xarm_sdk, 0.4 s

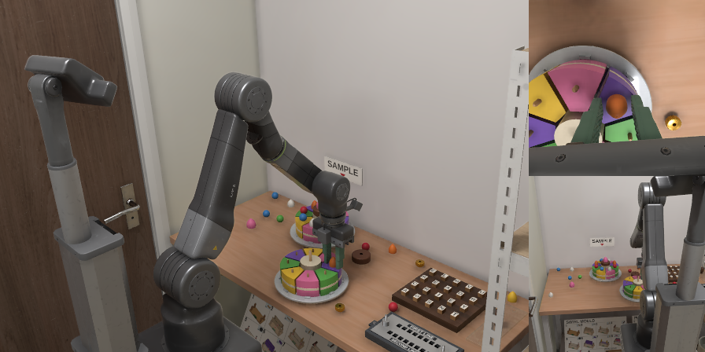R 491 -59 77, 0 0 -100, 0 -100 0, 33. Base. Camera -555 -1050 999, 58 70 -41, 75 -66 -7
arm.set_servo_cartesian([490.6, -58.5, 77.1, -180.0, 0.3, 0.0])
arm.set_gripper_position(251)
base.move(0.0, 0.0, 0.0)

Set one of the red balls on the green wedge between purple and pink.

arm.set_servo_cartesian([506.1, -54.1, 108.5, -179.9, 0.1, 1.4])
